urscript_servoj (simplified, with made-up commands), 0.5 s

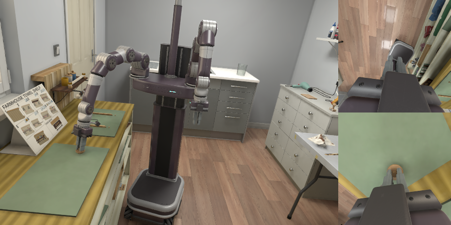R joints 15 72 16 66 0 14 0, 553 -318 35, 20 -5 -98, -25 -97 0, 15. L joints 15 17 27 123 -1 13 1, 329 260 221, 0 0 -100, 26 -97 0, 13. Torso joints 816. Base. Camera 1558 368 739, -91 -20 -37, -25 96 10
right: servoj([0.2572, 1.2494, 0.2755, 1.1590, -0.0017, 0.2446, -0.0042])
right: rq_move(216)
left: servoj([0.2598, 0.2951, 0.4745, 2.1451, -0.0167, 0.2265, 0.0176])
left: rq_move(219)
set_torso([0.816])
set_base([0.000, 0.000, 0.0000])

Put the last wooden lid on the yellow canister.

right: servoj([0.2717, 1.1433, 0.2969, 1.2463, -0.0035, 0.2407, 0.0007])
right: rq_move(254)
left: servoj([0.2600, 0.2941, 0.4750, 2.1466, -0.0167, 0.2251, 0.0174])
